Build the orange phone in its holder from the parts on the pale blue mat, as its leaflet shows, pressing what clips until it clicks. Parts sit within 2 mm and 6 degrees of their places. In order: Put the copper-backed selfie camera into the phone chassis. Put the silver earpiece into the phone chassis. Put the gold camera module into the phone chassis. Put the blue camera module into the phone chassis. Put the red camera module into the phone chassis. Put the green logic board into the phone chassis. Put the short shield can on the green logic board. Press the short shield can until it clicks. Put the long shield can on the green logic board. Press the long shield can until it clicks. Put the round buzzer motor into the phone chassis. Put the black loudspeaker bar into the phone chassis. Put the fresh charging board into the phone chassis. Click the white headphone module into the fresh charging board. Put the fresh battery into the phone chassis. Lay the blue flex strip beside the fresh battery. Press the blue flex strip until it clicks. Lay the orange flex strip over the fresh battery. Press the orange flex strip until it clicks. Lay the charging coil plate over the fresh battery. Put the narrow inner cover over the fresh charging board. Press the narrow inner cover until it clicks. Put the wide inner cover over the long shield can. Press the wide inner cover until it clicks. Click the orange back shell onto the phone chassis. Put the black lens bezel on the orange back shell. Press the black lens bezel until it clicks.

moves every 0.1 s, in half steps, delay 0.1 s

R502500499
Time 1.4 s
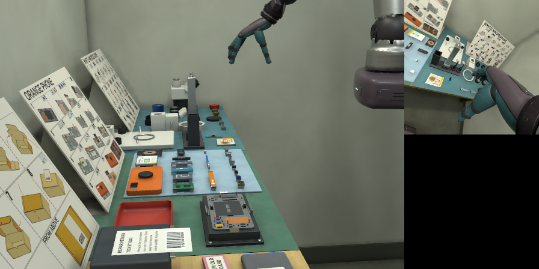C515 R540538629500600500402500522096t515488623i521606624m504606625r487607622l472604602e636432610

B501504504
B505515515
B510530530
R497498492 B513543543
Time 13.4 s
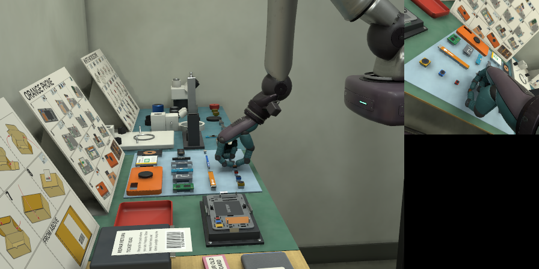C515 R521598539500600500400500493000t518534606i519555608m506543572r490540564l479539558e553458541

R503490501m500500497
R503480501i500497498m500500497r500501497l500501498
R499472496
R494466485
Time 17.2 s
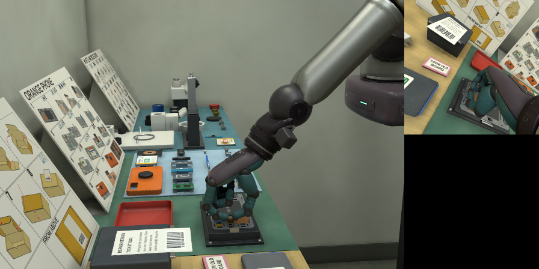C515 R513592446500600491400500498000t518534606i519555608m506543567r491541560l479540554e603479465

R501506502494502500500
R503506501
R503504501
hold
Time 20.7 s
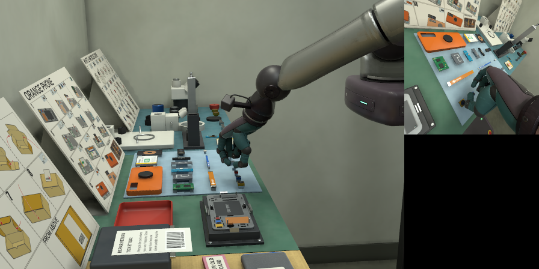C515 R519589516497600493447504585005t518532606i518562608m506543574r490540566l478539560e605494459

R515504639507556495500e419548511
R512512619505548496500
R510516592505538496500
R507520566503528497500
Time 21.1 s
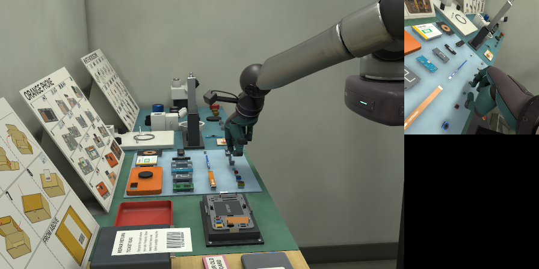C515 R521590541498600498480502598005t518532606i518562608m506543574r490540566l478539560e591502461

R506518540502516499500
R503516520502508499500
R503512508
hold
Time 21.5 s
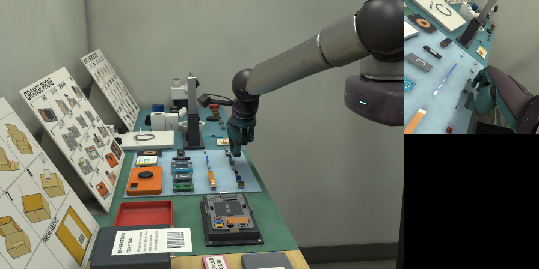C515 R522593549499600500493500600005t518532606i518562608m506543574r490540566l478539560e583506463

hold
hold
R501498502
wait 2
R499502503
R496504501
R494508500
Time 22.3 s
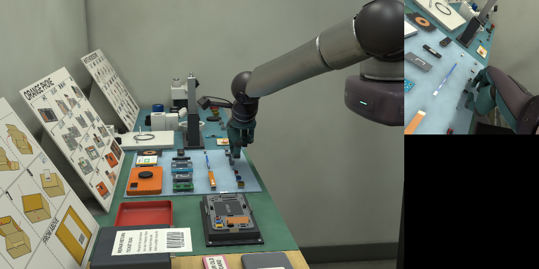C515 R522594550500600500493500600005t518532606i518562608m506543574r490540566l478539560e583507463

R494512500
R496514500
R498512501
R501510502
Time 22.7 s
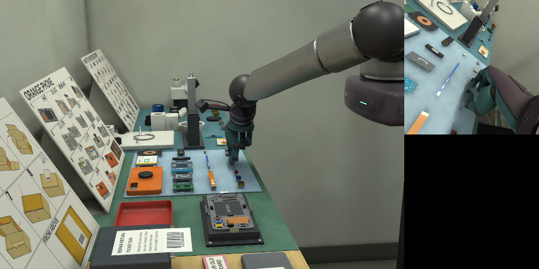C515 R521596550500600500493500600005t518532606i518562608m506543574r490540566l478539560e582509464

hold
hold
R501500502
hold
hold
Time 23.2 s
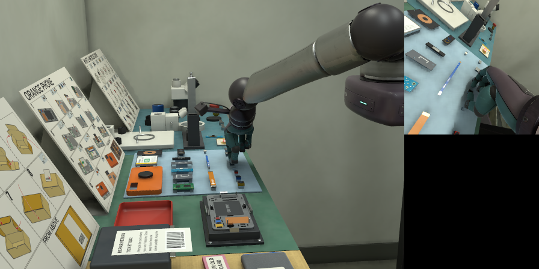C515 R521598550500600500493500600005t518532606i518562608m506543574r490540566l478539560e582510464

hold
Rt500505500i501495500
hold
Ri501495500
Ri500495500
Ri500495500
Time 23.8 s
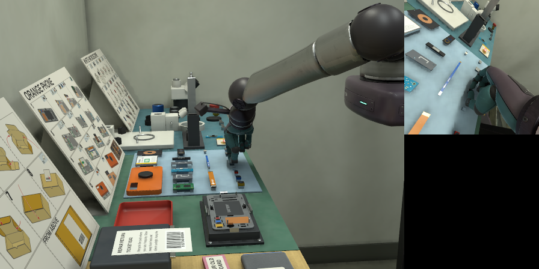C515 R521598550500600500493500600000t518536606i519557608m506543574r490540566l478539560e582510464

Rt500501500i500495500
Rt500499499i500499499l501500499
Rt500501498i500498498m500501498r500500498l501501498
Rt501503498i501496498m500500497r500500497l501500497
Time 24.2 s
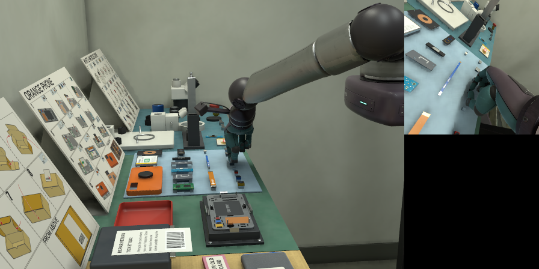C515 R521598550500600500493500600000t517536607i519554609m506543574r490540566l478539560e582510464

Rt500503499m500500497
Rm500500497r500500497l500500498
R503498501r500501498l500501498
R503494501i500497498r500501498
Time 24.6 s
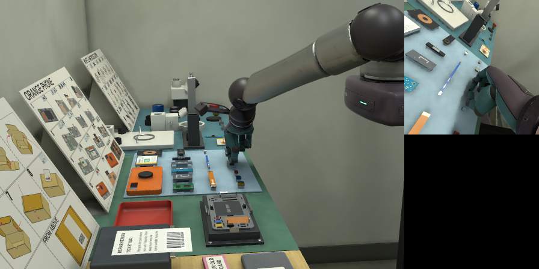C515 R521598550500600500493500600000t518536607i519553609m507543570r490540563l479539557e582510464

R503486501
R503478501
R502470493
R502464482
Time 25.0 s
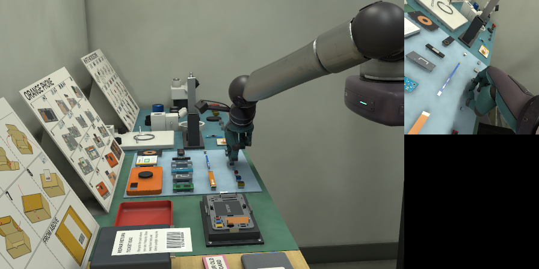C515 R521596549500600500493500600000t517536607i519553609m507544569r490541561l479540555e582508464

R500462460e538490486
R501466438e553498481
R501474410e566506478
R501482387e575510477
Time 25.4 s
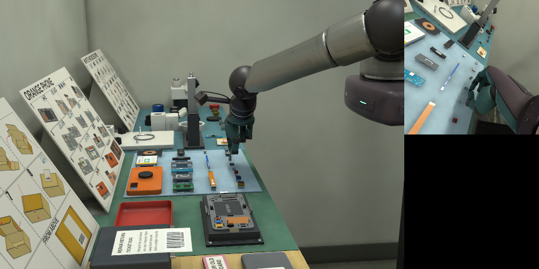C515 R521589543500600500493500600000t517536607i519553609m507544569r490541561l479540555e588506461

R500490368e579516477
R500496355e570518483
R502500350e565514487
R502498348497500499500e552512491
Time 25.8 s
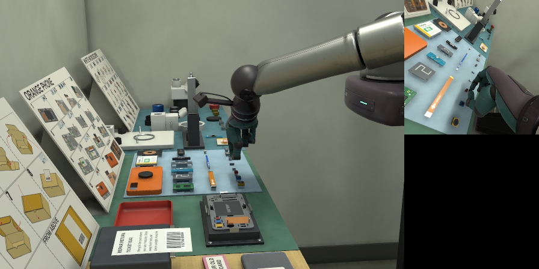C515 R521587524499600501493499600000t517536607i519553609m507544569r490541561l479540555e602509457

R502498348e540516494
R501498346
R501500346
R501500346
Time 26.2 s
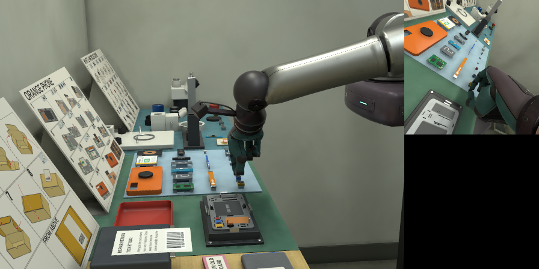C515 R520587493500600500493500600000t517536607i519553609m507544569r490541561l479540555e610511456

R500500351e487514500
R500500355e477518502
R500504372e471524502
R500508389
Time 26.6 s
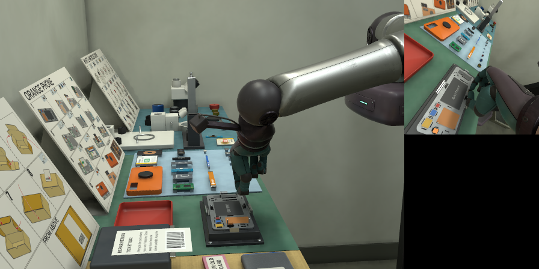C515 R520588466500600500493500600000t517536607i519553609m507544569r490541561l479540555e609514456

R499510417
R501514440
R500510466
R500508483
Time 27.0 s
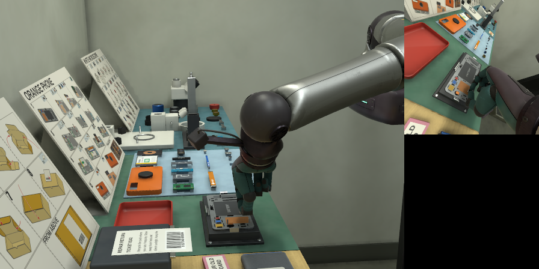C515 R520589449500600500493500600000t517536607i519553609m507544569r490541561l479540555e603517457

R500504496
hold
hold
hold
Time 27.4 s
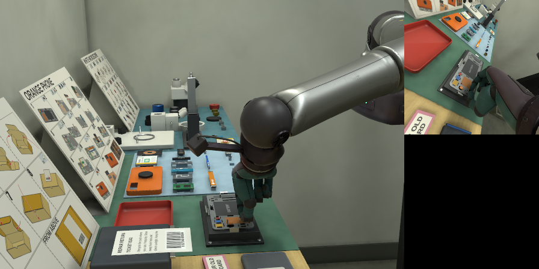C515 R520591446500600500493500600000t517536607i519553609m507544569r490541561l479540555e602518457

hold
R501502502500504500500
R501504502500510500500
R501508504500514500500
R501510504500514500500
R501510504500510500500
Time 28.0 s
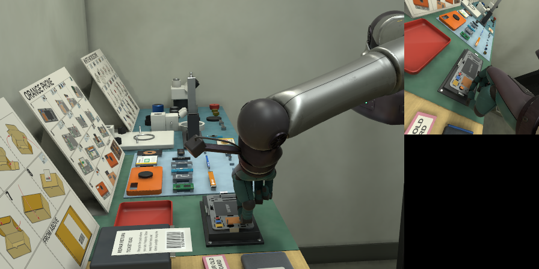C515 R520592446500600500498500600000t517536607i519553609m507544569r490541561l479540555e600518458

R501508502
R501506502
R503504501
hold
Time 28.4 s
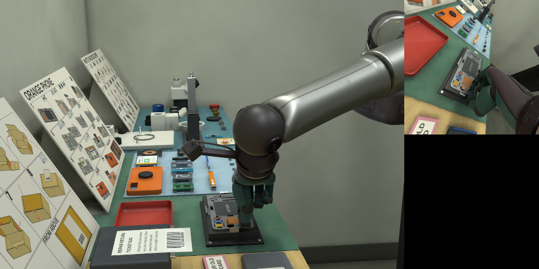C515 R520593446500600500502500600000t517536607i519553609m507544569r490541561l479540555e598519458

hold
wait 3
Rt500502499i500498499
Rt500501500i500499500
Rt500498500i500502500
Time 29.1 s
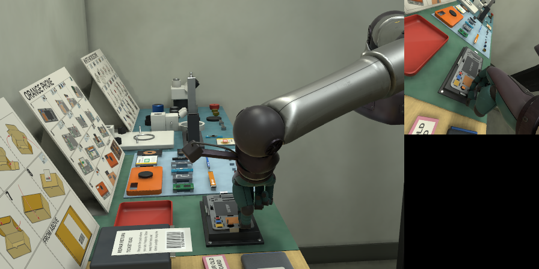C515 R520594446500600500502500600000t517536607i519553609m507544569r490541561l479540555e598519458

Rt500495501i499505500
Rt500493501i499510500m500500501r500500501l500500501
Rt500498500i499507500m500500502r500500502l500500502
Rm500499503r500499503
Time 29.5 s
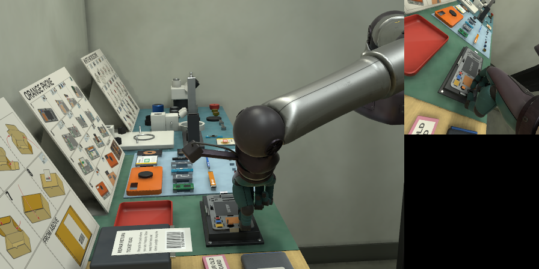C515 R520594446500600500502500600006t517530607i518560609m507544570r490541561l478540556e598519458

Rt500502499i500501499m500499503r500499503l500500502
R501496502i500500499m500500502r500500502
R501494502m500501502r500500502l500500501
R500488506500498500500
R502482512500492500500l501500501
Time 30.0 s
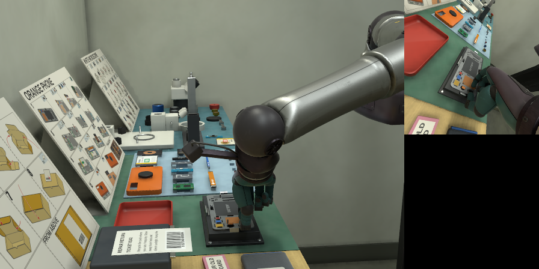C515 R520594446500600500502500600005t517532607i518562608m507543573r490540565l478540558e598519458

R503478526500480500500
R505478543500468500500l501499501
R504480563500454500500e582484487
R506486579500440500500
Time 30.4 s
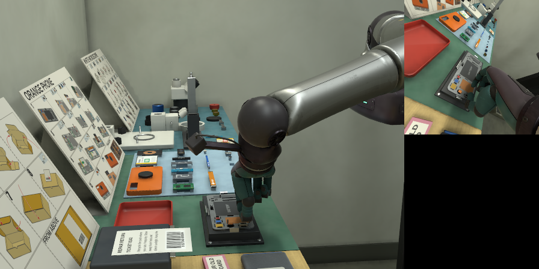C515 R520591449500600500495500600006t517532606i518562608m507544574r490540566l479540559e604516457

R505490594501428502500
R506494604501422502500
R506496609501420502500
R506498609501418502500
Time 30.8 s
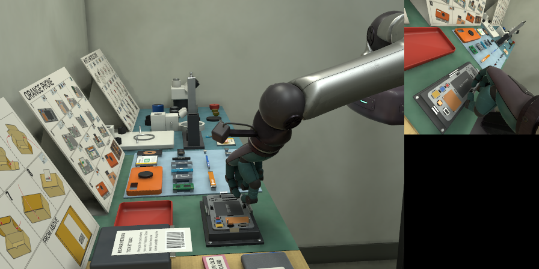C515 R520589465501600499453501588006t517532606i518562608m507544574r490540566l479539559e620511456

R506498604501420502500e506400517
R508500597501426502500
R505500590501434502500
R506500579501444502500
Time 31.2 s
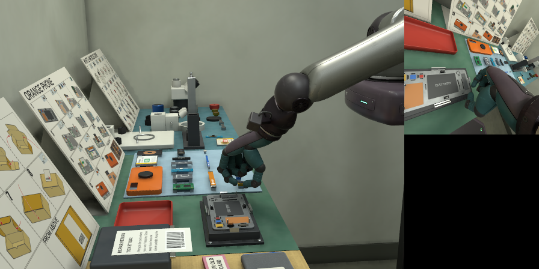C515 R521589483501600499417501556006t517532606i518562608m507544574r490540566l479539559e622494458

R504500569501454502500
R504498558501458504500e337362641
R500496553501458504500e353400646
R501500555501454502500e365434643
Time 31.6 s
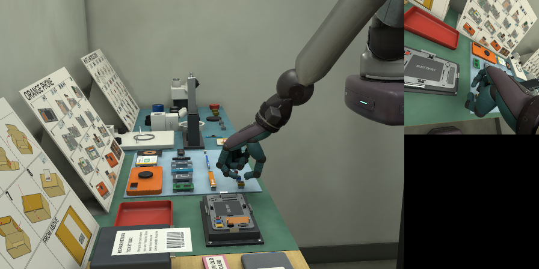C515 R522590496501600500404501528006t517532606i518562608m507544574r490540566l479539559e594463477

R502508557498454501500e378460637
R503514548498460501500
R504518535496470500500
R505516519497482499500
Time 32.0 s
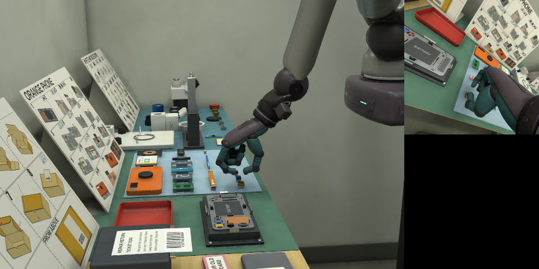C515 R522591505500600501400500504006t517532606i518562608m507544574r490540566l479539559e573455501

R504514511
hold
hold
R501500502
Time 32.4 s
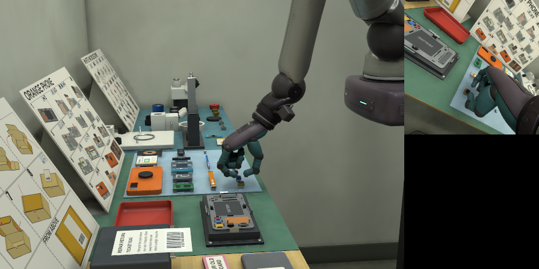C515 R523594508500600500400500493006t517532606i518562608m507544574r490540566l479539559e567456506

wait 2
R501500502t500496500i499504500
R500504500
R501508497i500503500
R500512496
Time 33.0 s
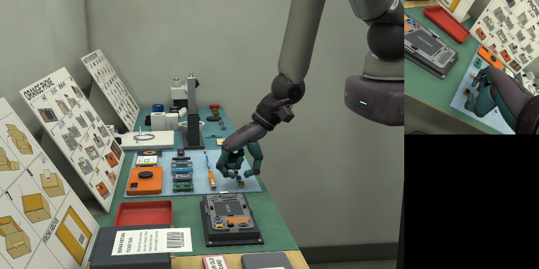C515 R522594508500600500400500493010t517529606i517565608m507544574r490540566l479539559e567456506

R503512497501502502500
R502512499
R502510499
hold
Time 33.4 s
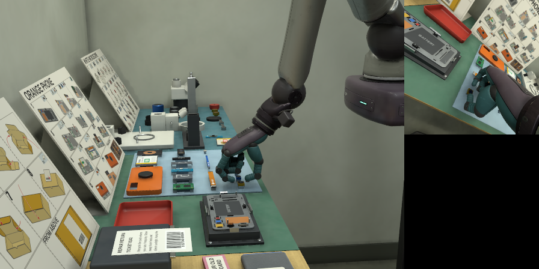C515 R523596507500600500400500494011t517528606i518566608m507544574r490540566l479539559e566459504

R501504502
hold
hold
hold
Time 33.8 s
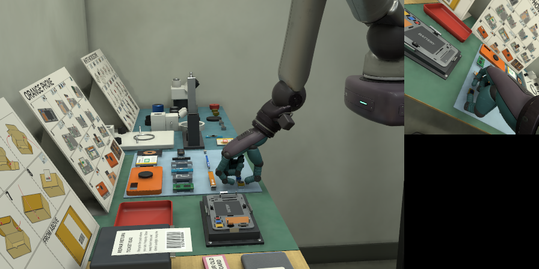C515 R522597507500600500400500494011t517528606i518566608m507544574r490540566l479539559e565460503

Rt500505500i500495500
hold
Ri500495500
Ri501495500
Rt500501500i501495500
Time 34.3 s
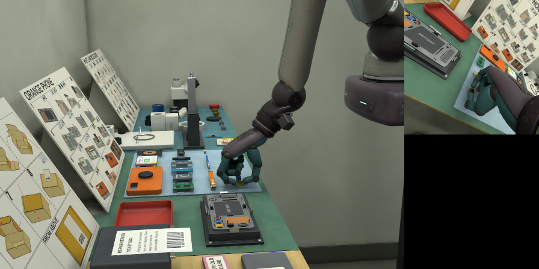C515 R522597507500600500400500494005t517533607i518561608m507544574r490540566l479539559e565460503

Rt500502500i501495500
Rt500499499i500498499
Rt500501498i500498498m500500497r500500497l500500498
hold
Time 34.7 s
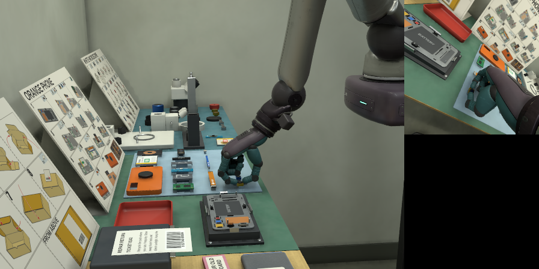C515 R522597507499600500400500494003t517533607i519558609m507544574r490540566l479539559e565460503

Rt501504498i501496498m500500497r500500497l500500497
Rt501504499m500500497r500500497
R503496501m500500497r500500497l501501498
R503494501t500503499m500500497l501501498
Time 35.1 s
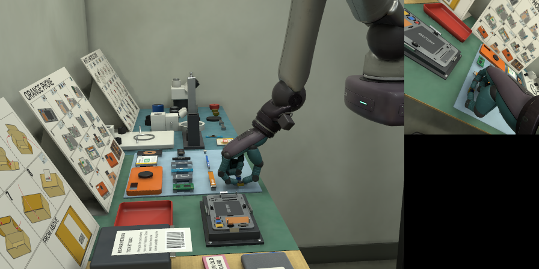C515 R522597507500600500400500494003t518533606i519559608m507544570r490540562l479539557e565460503

R503486501m500500497r500501498l500501498
R501478502
R500468494
R495464481
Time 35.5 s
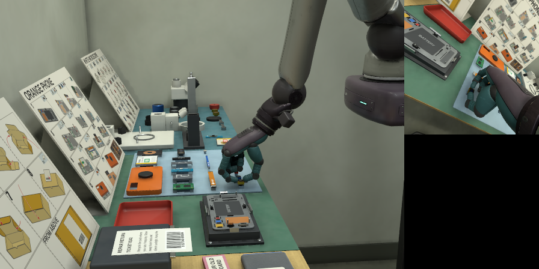C515 R522596507500600500400500494003t518533607i519558608m507544566r490541560l479540554e566458504

R491462459
R485466437r499501499
R480472411
R476482389
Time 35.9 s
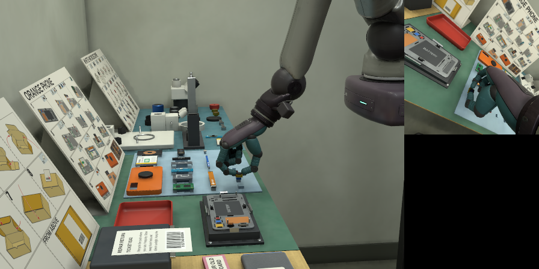C515 R521589501500600500400500494003t518533607i519558608m507544566r490541559l479540554e574454501

R471490370
R469496358
R467498352
R468498354
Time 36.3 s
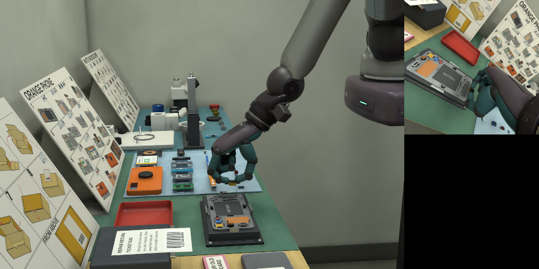C515 R515587479500600500400500494003t518533607i519558608m507544566r490541559l478540554e586459485

R471502370
R476506389
R482510417
R488510438
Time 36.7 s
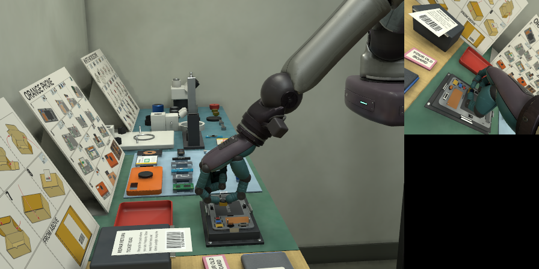C515 R510588455500600501400500494003t518533607i519558608m507544566r490541559l478540554e601475468

R493510464
R496510484
R499506496498500501500
hold
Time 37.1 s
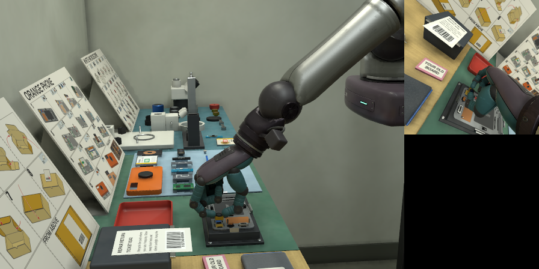C515 R508590446500600501400500494003t518533607i519558608m507544566r490541559l478540554e604483463

hold
hold
hold
R503500503499500498500
R503502503500502496500
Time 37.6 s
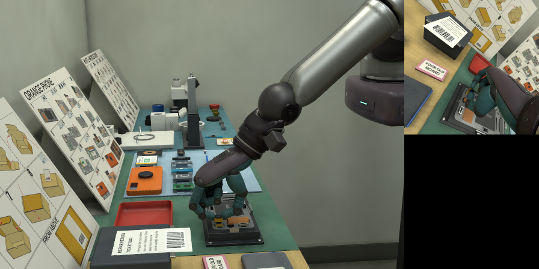C515 R508591446500600500400500494003t518533607i519558608m507544566r490541559l478540554e603484463

R501506504500504494500
R501508504500504494500
R501510504500504496500
R503508503
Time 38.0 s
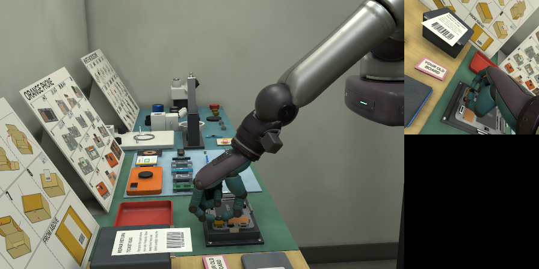C515 R508592446503600500400503496003t518533607i519558608m507544566r490541559l478540554e602484463

R503506501
hold
R501502502
hold
